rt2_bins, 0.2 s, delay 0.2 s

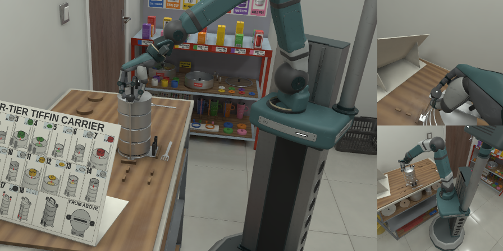R 498 -336 1147, 32 14 -94, 41 -91 0, 15, tips 14 25 124, 17 67 125, 7 43 65. Base. Camera 1325 459 1620, -74 -51 -45, -59 80 6

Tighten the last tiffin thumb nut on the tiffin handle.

0 128 129 128 119 144 151 207 129 128 128 128 128 128 127 128 130 128 128 128
